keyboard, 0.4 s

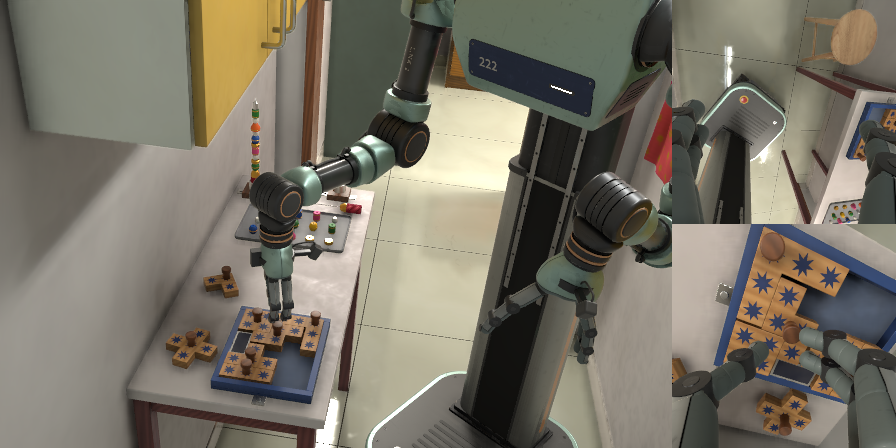R -59 879 1068, 1 100 -4, 29 -4 -96, 26, tips 0 -22 145, 12 21 146, -12 21 147. L 336 704 815, -22 97 1, -97 -22 5, 126, tips 0 75 145, 12 -74 147, -12 -74 147. Base. Camera 961, 3 54 84, 100 -6 0

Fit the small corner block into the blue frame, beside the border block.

R> a38 r13 w57 i1 e14
